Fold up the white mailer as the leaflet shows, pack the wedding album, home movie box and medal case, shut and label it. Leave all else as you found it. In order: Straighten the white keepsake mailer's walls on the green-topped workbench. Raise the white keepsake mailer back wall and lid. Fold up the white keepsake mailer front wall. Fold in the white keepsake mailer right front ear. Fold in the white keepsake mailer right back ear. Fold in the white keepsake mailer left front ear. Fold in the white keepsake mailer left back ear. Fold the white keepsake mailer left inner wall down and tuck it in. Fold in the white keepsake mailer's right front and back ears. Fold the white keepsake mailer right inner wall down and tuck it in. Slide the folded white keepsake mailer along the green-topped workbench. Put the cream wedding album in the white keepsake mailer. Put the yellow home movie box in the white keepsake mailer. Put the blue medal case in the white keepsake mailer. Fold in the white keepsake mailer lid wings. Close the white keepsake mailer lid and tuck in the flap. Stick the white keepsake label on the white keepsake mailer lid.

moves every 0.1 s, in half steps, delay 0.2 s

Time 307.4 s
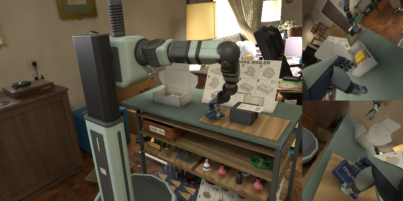C520 R574629532499600502463497593050t514506605i517569606m503569606r489568602e565536460 L484598642508600496412509547064t512499605i517422605m503422605r489422602e400522638

Rt499493500i500508500m500508500r500508500
Rt499494500i500507500m500508500r500508500
Rt499497500
hold
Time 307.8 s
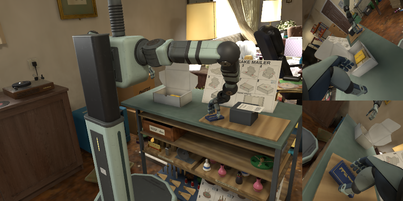C520 R574629532499600502463497593055t514504605i517573606m503572606r489572602e565536460 L484598642508600496412509547064t512499605i517422605m503422605r489422602e400522638

Rt500501500
Rt500501500
hold
R497482500
R499454501
R499448501
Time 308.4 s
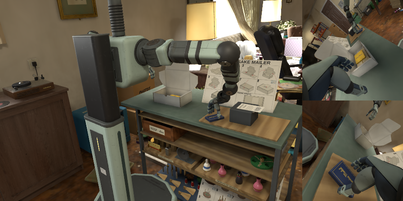C520 R574629532499600502463497593065t513500605i517578606m503578606r489578602e565536460 L484598642508600496412509547064t512499605i517422605m503422605r489422602e400522638

R499470499
hold
hold
hold
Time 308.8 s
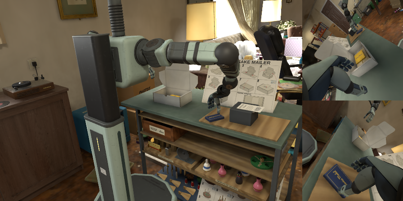C520 R573621532499600503463497593065t513500605i517578606m503578606r489578602e562536456 L484598642508600496412509547064t512499605i517422605m503422605r489422602e400522638

R494526500500504500500
R493550498500508500500
R496546498e513506523
R497528500
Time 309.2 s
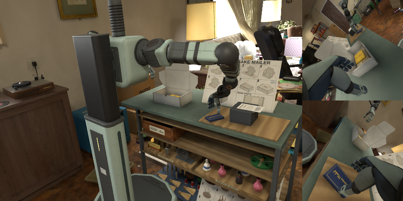C520 R573623532499600502464497593065t513500605i517578606m503578606r489578602e563536457 L484598642508600496412509547064t512499605i517422605m503422605r489422602e400522638

R499520499
R499520499
R499520499
R499520499
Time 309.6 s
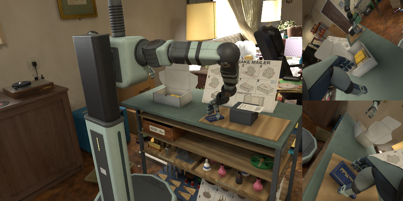C520 R573631532499600502466497594065t513500605i517578606m503578606r489578602e565537461 L484598642508600496412509547064t512499605i517422605m503422605r489422602e399523638

R499516496
hold
Rt499506501i500499500m501499500
Rt499511501i500497500m501498500
